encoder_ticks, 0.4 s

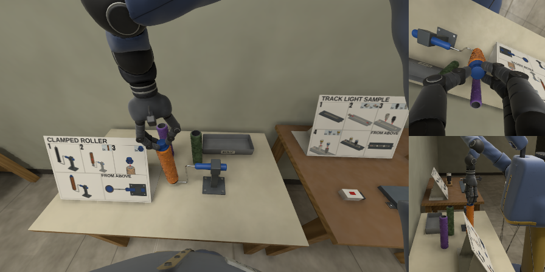R joints 129 1 -94 120 -66 31 100, 435 207 1049, 0 0 -100, -42 91 0, 19, tips 0 -22 176, 15 18 177, -15 20 177. Torso joints 566. Camera 137 10 1386, 71 11 -69, 16 -99 0
3515,2059,983,3416,1295,2406,3188,19,0,-22,176,15,18,177,-15,20,177,566

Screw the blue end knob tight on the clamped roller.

3486,2057,1013,3411,1253,2395,3652,4,0,5,163,15,2,171,-15,1,170,566
